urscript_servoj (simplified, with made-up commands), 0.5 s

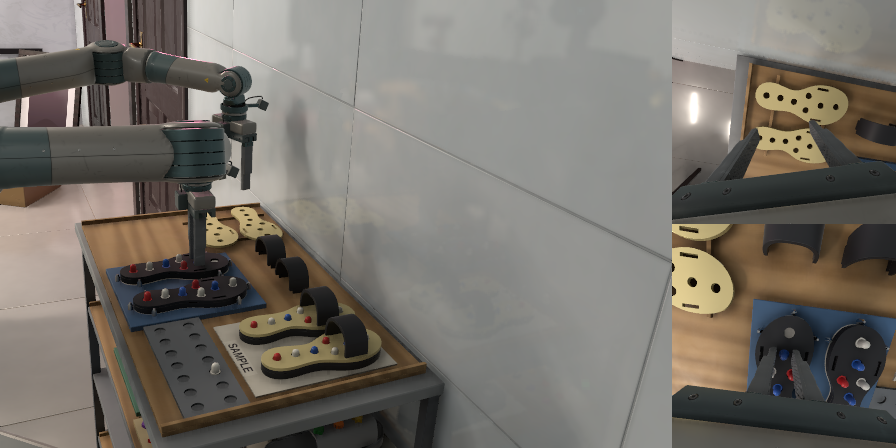R joints 96 25 -106 105 -89 75 -101, 572 -78 52, 0 0 -100, -1 -100 0, 28. L joints 97 24 -98 68 -82 87 -118, 746 181 135, 0 0 -100, 32 -95 0, 90. Torso joints 652. Base. Camera 173 -1457 726, 44 81 -38, 89 -45 7
right: servoj([1.6728, 0.4358, -1.8566, 1.8255, -1.5452, 1.3102, -1.7565])
right: rq_move(200)
left: servoj([1.6883, 0.4249, -1.7169, 1.1866, -1.4384, 1.5149, -2.0645])
left: rq_move(76)
set_torso([0.652])
set_base([0.000, 0.000, 0.0000])

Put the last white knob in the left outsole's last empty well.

right: servoj([1.7462, 0.5771, -1.8402, 1.9273, -1.4958, 1.3551, -1.8079])
left: servoj([1.6870, 0.4250, -1.7175, 1.1877, -1.4394, 1.5132, -2.0635])
set_torso([0.653])
